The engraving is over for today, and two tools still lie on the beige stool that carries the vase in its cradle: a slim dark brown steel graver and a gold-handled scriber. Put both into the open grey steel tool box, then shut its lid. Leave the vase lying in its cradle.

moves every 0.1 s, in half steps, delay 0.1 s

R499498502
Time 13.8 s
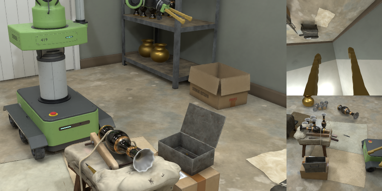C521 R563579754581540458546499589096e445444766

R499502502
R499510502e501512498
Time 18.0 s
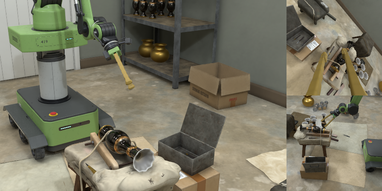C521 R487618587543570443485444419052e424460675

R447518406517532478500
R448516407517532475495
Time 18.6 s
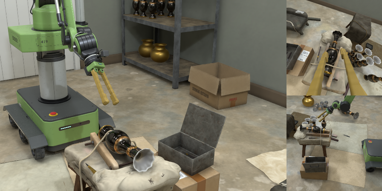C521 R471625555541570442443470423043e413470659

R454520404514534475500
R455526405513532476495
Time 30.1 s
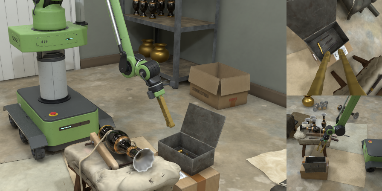C521 R532672610539590478521469407027e457504669

R471470454509530481500
R470470455510530479503
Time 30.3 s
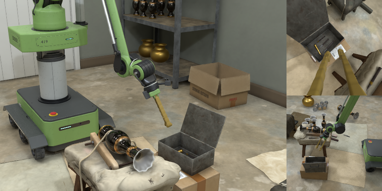C521 R529669604543588477508471405027e453502666

R468470454510530479500
R470470455509528481504
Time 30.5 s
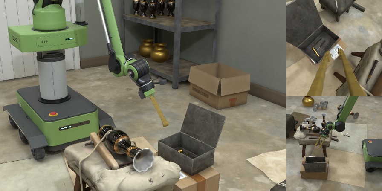C521 R526666599547585476495475403027e450501664

R471470454507528480500
R470470452507530480500
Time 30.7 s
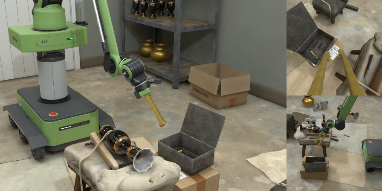C521 R522663594550582473483479404031e446499661

R470470452509530481500
R468472451509530481500
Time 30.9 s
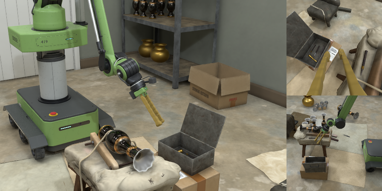C521 R519660589553579470471484406031e443498659

R465476449507530482500
R464482447507532485503
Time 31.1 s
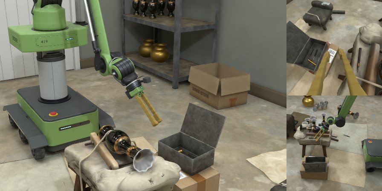C521 R516657584555577467459490409031e440497657

R462486443508534488500
R461494442507536492500
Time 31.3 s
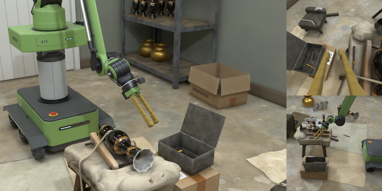C521 R512655578555575463448495415032e437496656

R458500439505536497500
R461506442506534500500
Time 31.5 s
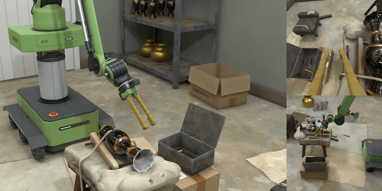C521 R508655571551575458437499422034e435496654

R465508451504528501500
R475506468502520501500
